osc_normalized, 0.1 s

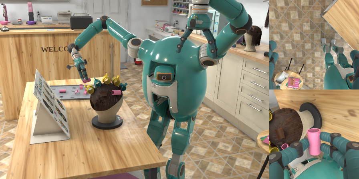R 293 -435 196, 27 68 -68, -48 -51 -71, 16, tips 0 -16 144, 12 17 146, -12 17 146. L 468 315 496, 0 0 -100, 0 -100 0, 126, tips 0 75 145, 12 -74 147, -12 -74 147. Base. Camera 1510 698 722, -79 -51 -34, -55 84 2

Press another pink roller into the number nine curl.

[0.056, 0.126, 0.054, 0.045, -0.032, 0.025, 0.98, 0.000, 0.000, 0.000, 0.000, 0.000, 0.000, 0.000, 0.000, 0.000, 0.000, 0.000, 0.000, 0.000, 0.000, 0.000, -1.00, 0.000, 0.000, 0.000, 0.000, 0.000, 0.000, 0.000, 0.000, 0.000, 0.000, 0.000, 0.000]
